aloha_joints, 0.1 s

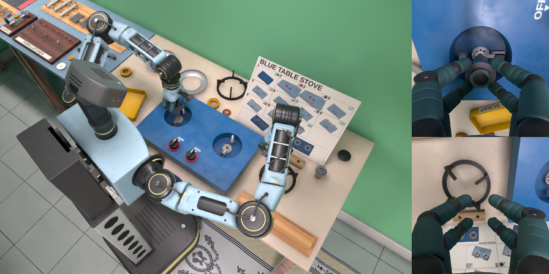R joints 107 72 -89 103 99 -105 -66, 441 -349 166, -1 0 -100, -13 99 0, 21, tips 19 -19 131, 19 18 131, -19 18 131, -19 -19 131. L joints 117 33 -102 121 -69 82 -86, 353 72 122, 0 -1 -100, -99 -17 0, 22, tips 19 20 130, 19 -19 131, -19 -18 131, -19 19 131. Torso joints 580. Base. Camera -67 -586 1120, 34 40 -85, 72 -69 -3
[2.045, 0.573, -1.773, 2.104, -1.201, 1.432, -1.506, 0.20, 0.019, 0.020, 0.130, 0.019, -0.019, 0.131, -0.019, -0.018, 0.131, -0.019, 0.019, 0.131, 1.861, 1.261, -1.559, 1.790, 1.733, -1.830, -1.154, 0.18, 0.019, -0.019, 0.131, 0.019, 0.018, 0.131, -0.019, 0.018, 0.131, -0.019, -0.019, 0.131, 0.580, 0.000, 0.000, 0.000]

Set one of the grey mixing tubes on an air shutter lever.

[2.042, 0.569, -1.776, 2.101, -1.202, 1.432, -1.506, 0.07, 0.019, 0.012, 0.128, 0.019, -0.007, 0.127, -0.019, -0.006, 0.127, -0.019, 0.007, 0.126, 1.861, 1.261, -1.559, 1.792, 1.731, -1.830, -1.152, 0.19, 0.019, -0.018, 0.131, 0.019, 0.018, 0.131, -0.019, 0.019, 0.131, -0.019, -0.019, 0.131, 0.580, 0.000, 0.000, 0.000]
